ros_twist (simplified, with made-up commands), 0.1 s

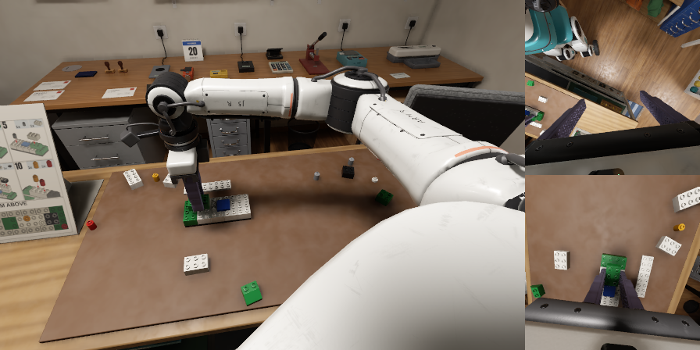R 519 -210 929, 1 0 -100, 83 -56 1, 30. L 332 376 1275, 0 0 -100, 0 100 0, 128. Base. Head -43 43. Camera 131 -56 1371, 54 -50 -68, -68 -73 0

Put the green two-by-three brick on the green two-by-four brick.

right_twist: {linear: {x: -0.003, y: 0.006, z: -0.031}, angular: {x: 0.00, y: 0.00, z: 0.00}}
right_gripper: {position: 0.000}
left_twist: {linear: {x: 0.000, y: 0.000, z: 0.000}, angular: {x: 0.00, y: 0.00, z: 0.00}}
left_gripper: {position: 0.128}
cmd_vel: {linear: {x: 0.000, y: 0.000}, angular: {z: 0.00}}
head: {pan: 0.00, tilt: 0.00}
